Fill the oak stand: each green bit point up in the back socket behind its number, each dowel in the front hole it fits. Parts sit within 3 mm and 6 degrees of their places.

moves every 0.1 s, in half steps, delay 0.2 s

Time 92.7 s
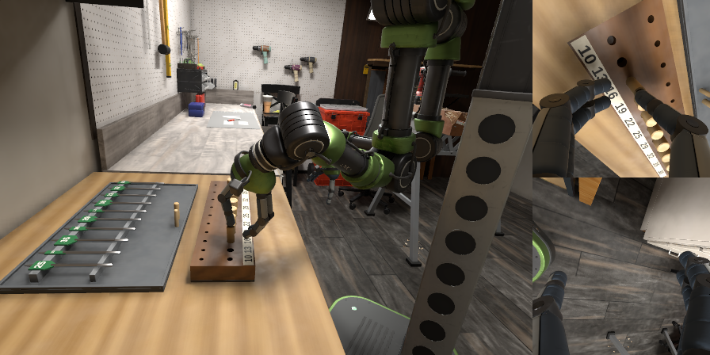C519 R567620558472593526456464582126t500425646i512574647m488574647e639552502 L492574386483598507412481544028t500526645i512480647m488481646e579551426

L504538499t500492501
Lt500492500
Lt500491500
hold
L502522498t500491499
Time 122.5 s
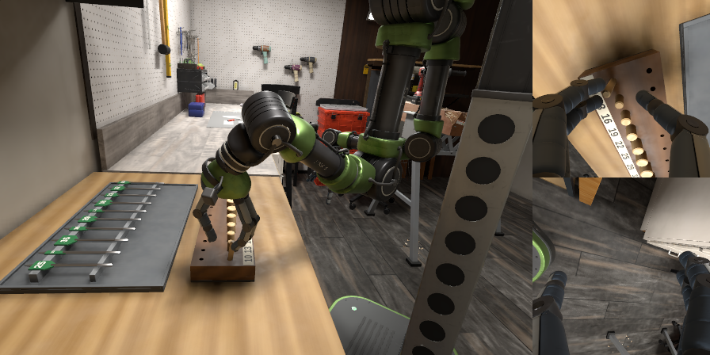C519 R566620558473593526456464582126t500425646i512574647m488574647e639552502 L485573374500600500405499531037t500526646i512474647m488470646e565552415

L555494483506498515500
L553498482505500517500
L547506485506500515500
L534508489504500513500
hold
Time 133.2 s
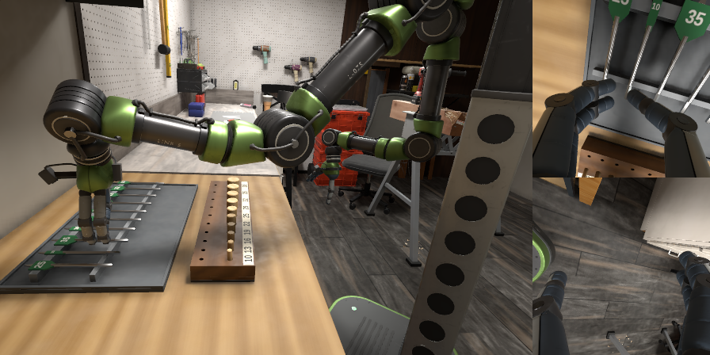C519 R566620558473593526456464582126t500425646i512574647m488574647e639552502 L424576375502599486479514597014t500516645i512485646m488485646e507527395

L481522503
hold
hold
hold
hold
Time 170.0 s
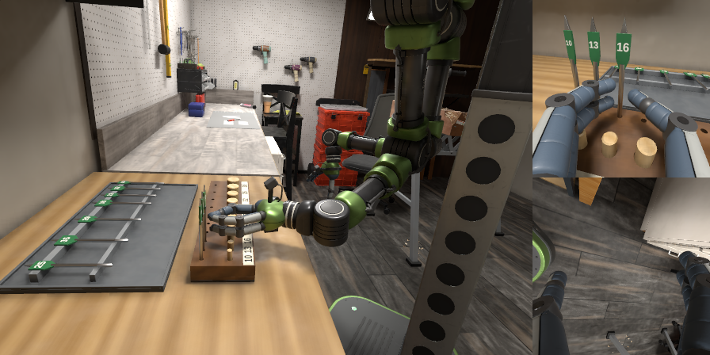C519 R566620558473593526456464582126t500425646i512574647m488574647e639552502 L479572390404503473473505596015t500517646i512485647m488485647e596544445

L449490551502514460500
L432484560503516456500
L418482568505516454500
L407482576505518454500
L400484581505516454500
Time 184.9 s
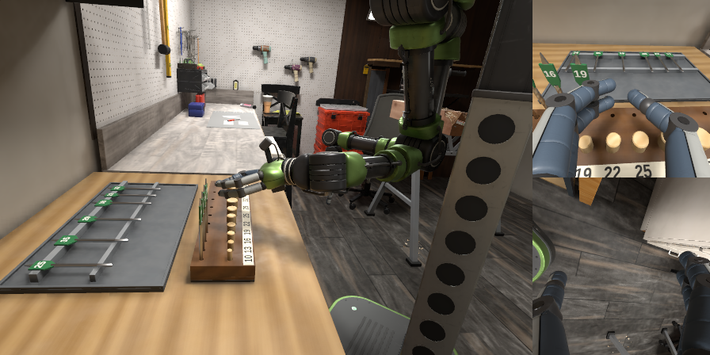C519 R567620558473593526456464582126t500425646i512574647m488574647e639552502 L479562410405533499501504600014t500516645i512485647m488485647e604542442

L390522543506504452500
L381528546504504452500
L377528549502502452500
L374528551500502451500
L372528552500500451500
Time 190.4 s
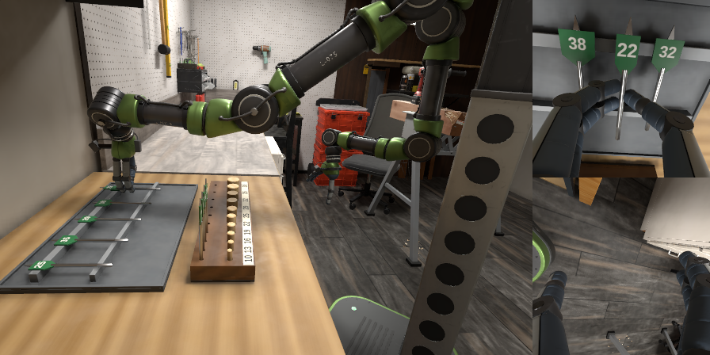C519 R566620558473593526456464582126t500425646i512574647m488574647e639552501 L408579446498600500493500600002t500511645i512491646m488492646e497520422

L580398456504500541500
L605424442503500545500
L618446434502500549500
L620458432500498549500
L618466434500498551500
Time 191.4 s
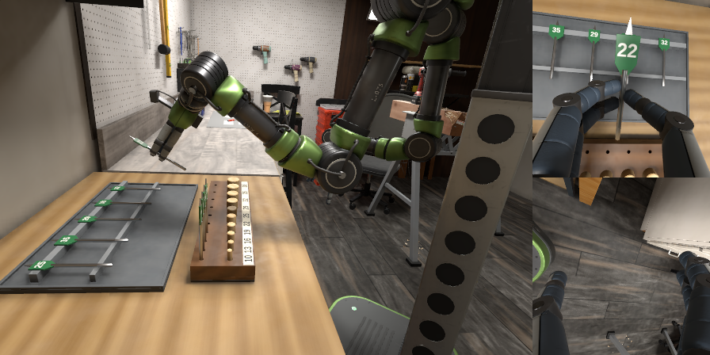C519 R566620558473593526456464582126t500425646i512574647m488574647e639552502 L440549427443582503495493600002t500511645i512492646m488492646e546550415

L593476448496494550500
L591478450494494550500
L589482449492494549500
L582502454492494549500
L571530459492496551500
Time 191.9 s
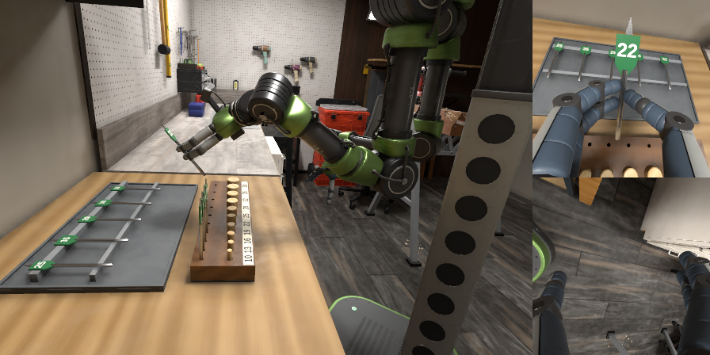C519 R566620558473593526456464582126t500425646i512574647m488574647e639552502 L459543416418558500495493600002t500511645i512492646m488492646e579552420

L553560470492498551500
L536580477490500551500
L523588485490502549500
L514588490489504545500
L507576493492504537500
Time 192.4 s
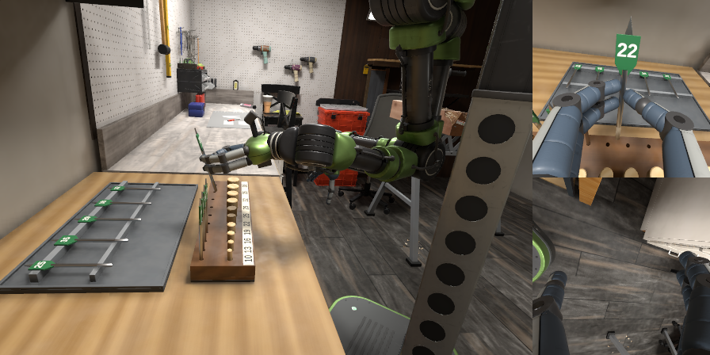C519 R567620558473593526456464582126t500425646i512574647m488574647e639552502 L472549408403526496495496600002t500511645i512492646m488492646e600545436

L505564497494504527500
L502544498
hold
hold
hold
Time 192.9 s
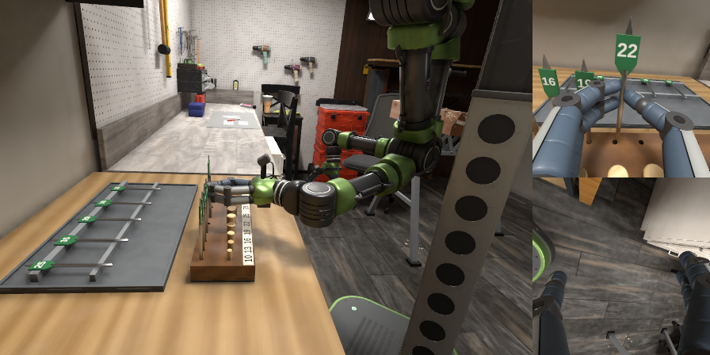C519 R566620558473593526456464582126t500425646i512574647m488574647e639552502 L473564407400501498498500600002t500511645i512492646m488492646e599545438

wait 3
L500500498
hold
L500500498500500502500
hold
L500500500
hold
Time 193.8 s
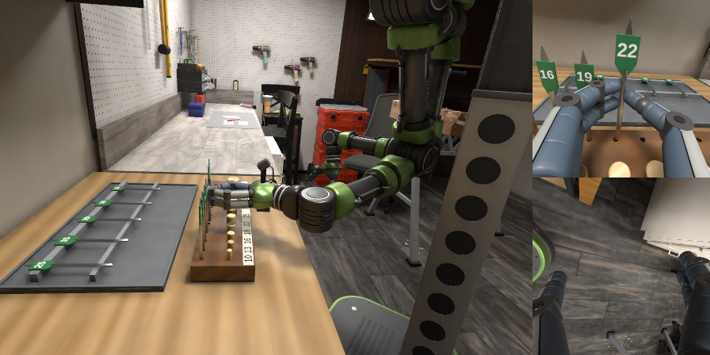C519 R566620558473593526456464582126t500425646i512574647m488574647e639552502 L473565407400501498498500600002t500511645i512492646m488492646e598545438

hold
L501500496500502500500
L501502496500504498500
L499504494500506498500
L499504494500508498500
L499506494
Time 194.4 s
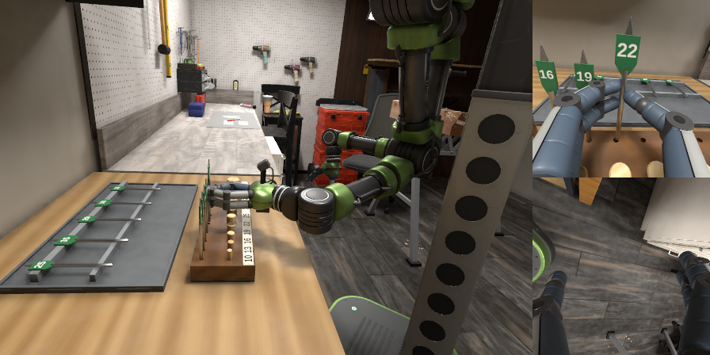C519 R566620558473593526456464582126t500425646i512574647m488574647e639552502 L473565407400500499499500600002t500511645i512492646m488492646e597545438

L500510498
L500514500
L502516500
hold
L502506498
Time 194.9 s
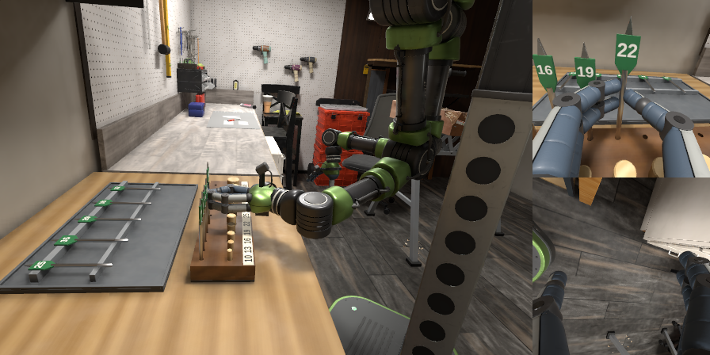C519 R566620558473593526456464582126t500425646i512574647m488574647e639552502 L473567406400501503503500600002t500511645i512492646m488492646e595546437

hold
hold
hold
L500510498497500504500t500493498i500506498m500506498
L500518498497500508500t500495498i500504498m500504498
L500522498t500496499i500503499m500503499
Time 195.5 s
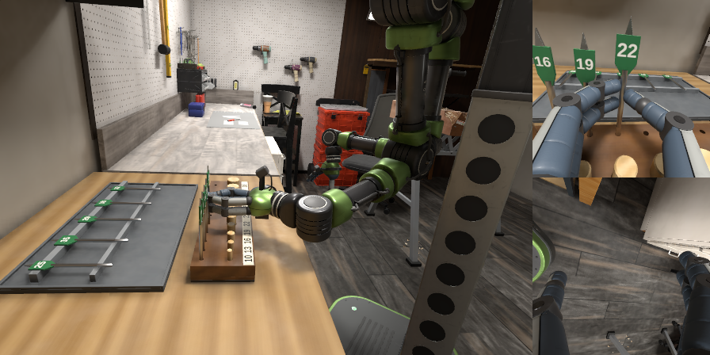C519 R566620558473593526456464582126t500425646i512574647m488574647e639552502 L473569406400501503503500600002t500511645i512492646m488492646e595546437

L500520498497500504500t500497499
Li500503499m500502499
Lt500498499
Li500502499
L502500498m500501500
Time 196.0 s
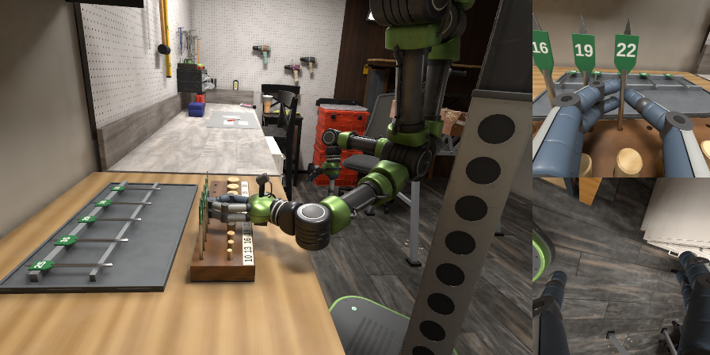C519 R566620558473593526456464582126t500425646i512574647m488574647e639552502 L473572406400498503503502600004t500512645i512491647m488491646e593547436

hold
hold
Lt500499500i500501500m500501500
Lt500501500i500501500
Lt500502500i500499500m500499500
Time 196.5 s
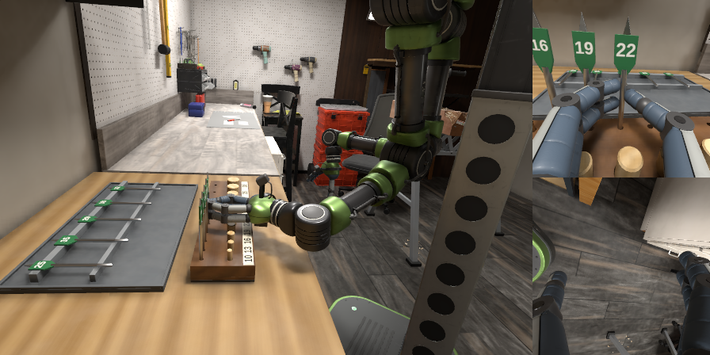C519 R566620558473593526456464582126t500425646i512574647m488574647e639552502 L473572406400498503503502600004t500512645i512491647m488491647e593547436

Lt500503500i500497500m500497500
Lt500503500i500496500m500496500
Lt500502500i500496500m500496500
Li500497500m500497500
Lm500498500
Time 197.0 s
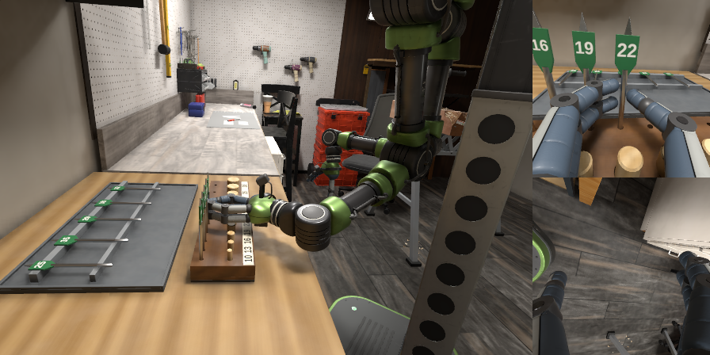C519 R566620558473593526456464582126t500425646i512574647m488574647e639552502 L473572406400498503503502600010t500515645i512488647m488489647e593547436

hold
Lm500499500
hold
hold
hold
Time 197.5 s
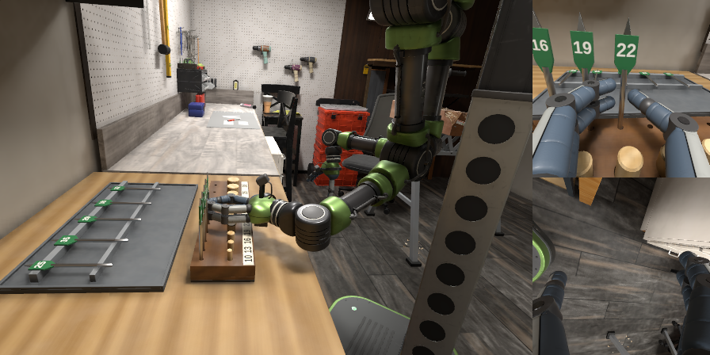C519 R566620558473593526456464582126t500425646i512574647m488574647e639552502 L473572406400498503503502600014t500516645i512485647m488486647e593547436

L516500499
L533498497
L541492496500500498500
L539480494499500494500
L528456488498498486500
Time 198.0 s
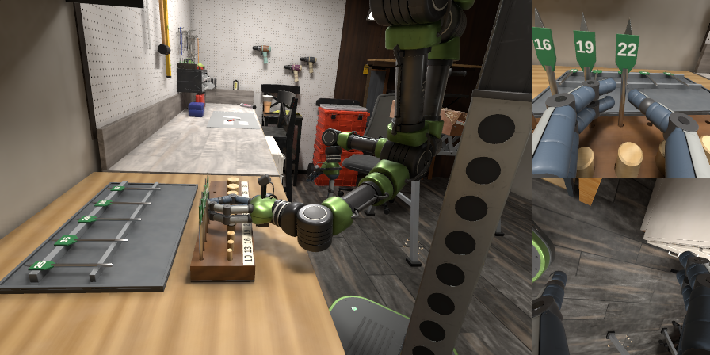C519 R566620558473593526456464582126t500425646i512574647m488574647e639552502 L475573406400498503503502600014t500516645i512485647m488485647e594547438

L515430480498496477500
L506400473497492467500
L501384468496488461500
L492388464497488457500
L477404464497488455500
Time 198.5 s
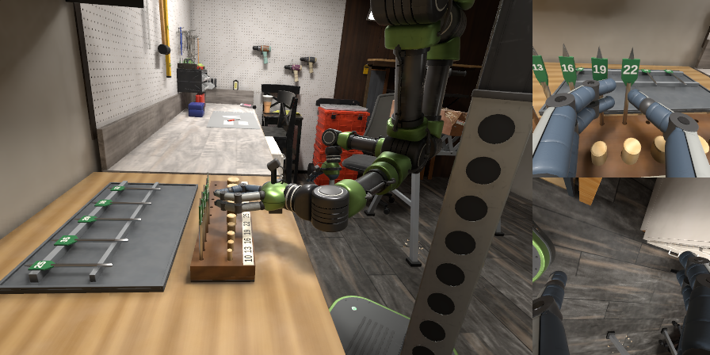C519 R566620558473593526456464582126t500425646i512574647m488574647e639552502 L480563403400509501502503600014t500516645i512485647m488485647e596544444

L455428464495492453500
L435450465495494453500
L415470464495494453500
L400486464495494453500
L388504464496492451500
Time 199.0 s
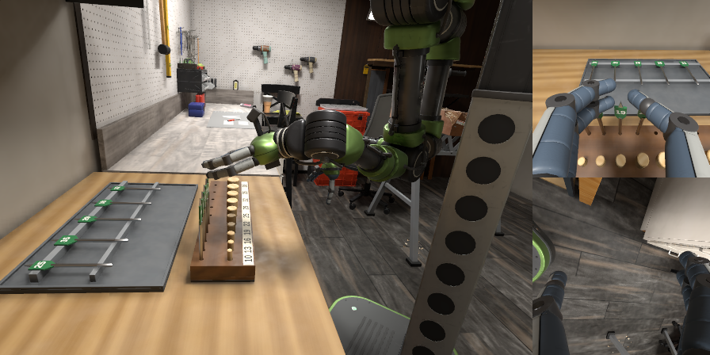C519 R567620558473593526456464582126t500425646i512574647m488574647e639552502 L474546396409540494497508600014t500516645i512485647m488485647e589549434

L382518465498490451500
L375530468497490453500
L373538474495490453500
L373546482495490453500
L378548489493492452500
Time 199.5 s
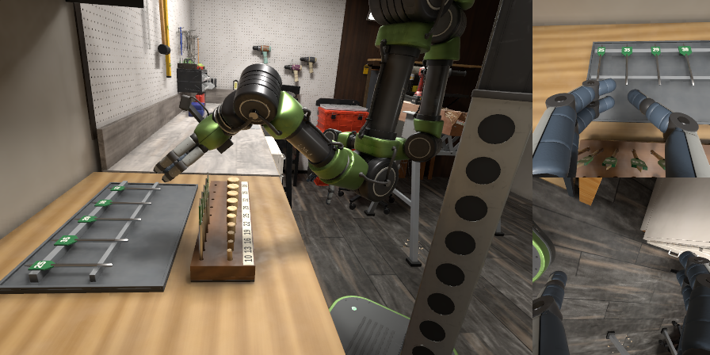C519 R566620558473593526456464582126t500425646i512574647m488574647e639552502 L452548389428568488494512599014t500516645i512485647m488485647e559552412

L385550496493492452500
L392548503491492454500
L402546507491492454500
L413546510491490454500
L428550509491490454500
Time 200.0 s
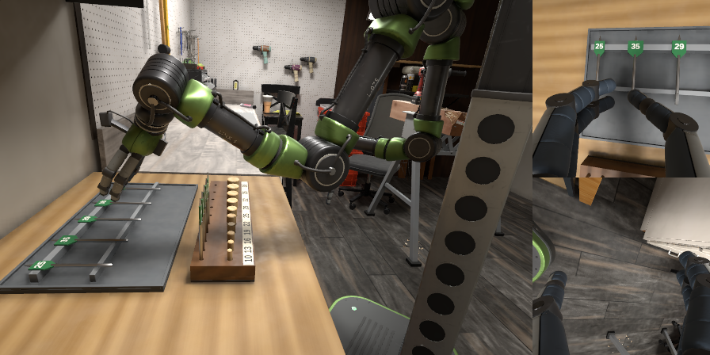C519 R566620558473593526456464582126t500425646i512574647m488574647e639552502 L427559386455587481494519598014t500516645i512485647m488485647e528542404

L444556507491488456500
L463562502491488456500
L480564501492488460500
L494558499494490465500
L502546500494494473500
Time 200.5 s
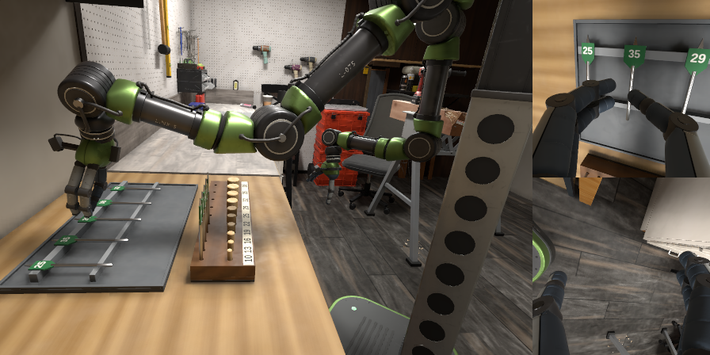C519 R566620558473593526456464582126t500425646i512574647m488574647e639552502 L413570388487595472494527596014t500516645i512485647m488485647e505526404

L506534503495496481500
L506526501
L506516501
hold
hold
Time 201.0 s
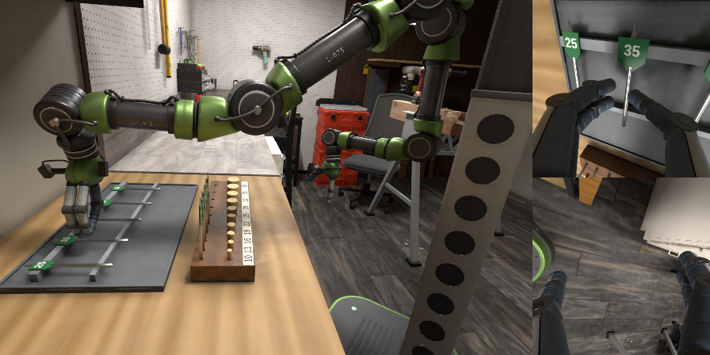C519 R566620558473593526456464582126t500425646i512574647m488574647e639552502 L412580388507594468495532594014t500516645i512485647m488485647e495515404

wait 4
L504496503
hold
hold
hold
L504510501500498500500
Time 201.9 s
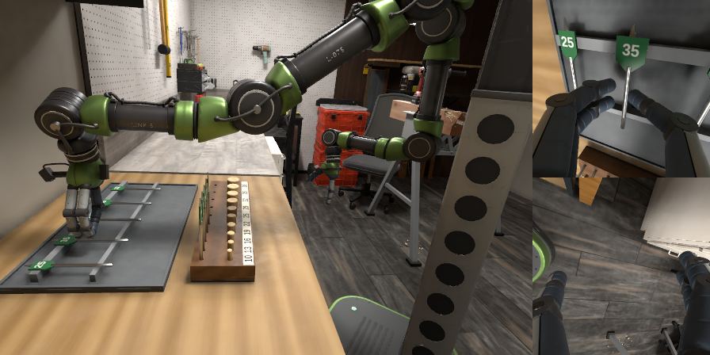C519 R566620558473593526456464582126t500425646i512574647m488574647e639552502 L413581388507594468495533594014t500516645i512485647m488485647e495516404

L506522501500496500500
L506528501
L506524501
L504514501
hold
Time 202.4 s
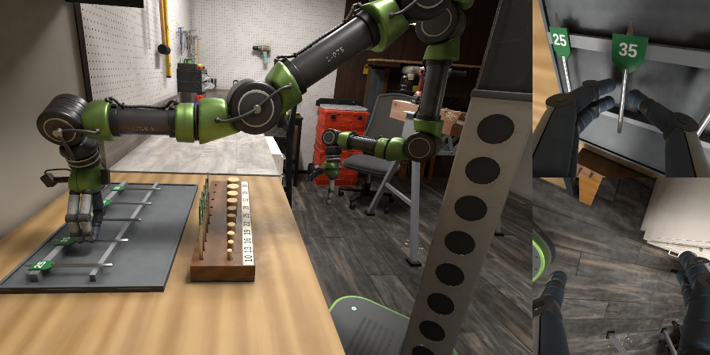C519 R566620558473593526456464582126t500425646i512574647m488574647e639552502 L413584388508594468493533594014t500516645i512485647m488485647e495515404

hold
hold
Lt500496500i500505500m500504500
Lm500505500
Lt500495500i500506500m500505500
Lt500495500i500506500m500506500
